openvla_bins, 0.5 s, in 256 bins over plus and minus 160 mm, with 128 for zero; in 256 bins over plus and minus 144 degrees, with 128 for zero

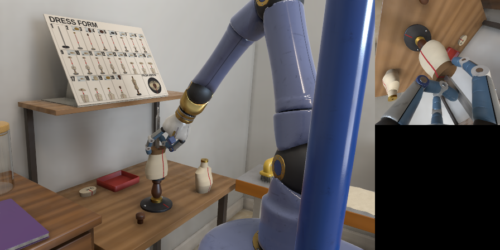R -83 87 993, -48 73 49, -65 -67 36, 59, tips 0 28 103, 38 20 149, -37 19 149. Base. Camera 492, 4 -98 -21

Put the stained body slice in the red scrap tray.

126 107 126 129 128 129 77 128 128 128 128 128 128 128 128 128 128 128 128
